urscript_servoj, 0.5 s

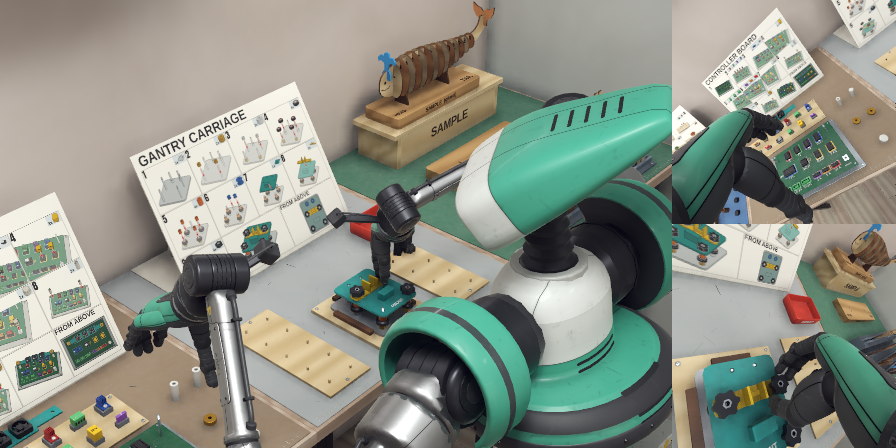R joints 109 45 -110 117 59 -93 118, 490 -178 914, -1 0 -100, 71 -70 -1, 27, tips 14 26 124, 24 68 125, 6 67 125, -10 42 58, -22 41 52. L joints -11 73 60 131 85 -99 25, 363 380 1115, 0 0 -100, -100 0 0, 96, tips 15 12 123, 21 -106 124, 4 -106 125, -13 -107 122, -28 -104 102. Torso joints 236. Base. Camera -591 1088 2065, 58 -61 -53, -73 -68 -1
servoj([1.9035, 0.7814, -1.9152, 2.0455, 1.0338, -1.6267, 2.0646]) # right
rq_move(184) # right
set_thumb([0.014, 0.026, 0.124]) # right
set_index([0.024, 0.068, 0.125]) # right
set_middle([0.006, 0.067, 0.125]) # right
set_ring([-0.010, 0.042, 0.058]) # right
set_little([-0.022, 0.041, 0.052]) # right
servoj([-0.1983, 1.2676, 1.0551, 2.2790, 1.4788, -1.7205, 0.4427]) # left
rq_move(0) # left
set_thumb([0.015, 0.012, 0.123]) # left
set_index([0.021, -0.106, 0.124]) # left
set_middle([0.004, -0.106, 0.125]) # left
set_ring([-0.013, -0.107, 0.122]) # left
set_little([-0.028, -0.104, 0.102]) # left
set_torso([0.236])
set_base([0.000, 0.000, 0.0000])

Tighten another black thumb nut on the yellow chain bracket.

servoj([1.9854, 1.0369, -1.9607, 2.1828, 0.9583, -1.2011, 1.3952]) # right
rq_move(228) # right
set_thumb([0.016, 0.034, 0.123]) # right
set_index([0.023, 0.061, 0.125]) # right
set_middle([0.006, 0.058, 0.124]) # right
set_ring([-0.009, 0.041, 0.066]) # right
set_little([-0.021, 0.039, 0.059]) # right
servoj([-0.1970, 1.2704, 1.0557, 2.2764, 1.4806, -1.7206, 0.4427]) # left
set_torso([0.235])
set_base([0.000, 0.000, 0.0002])
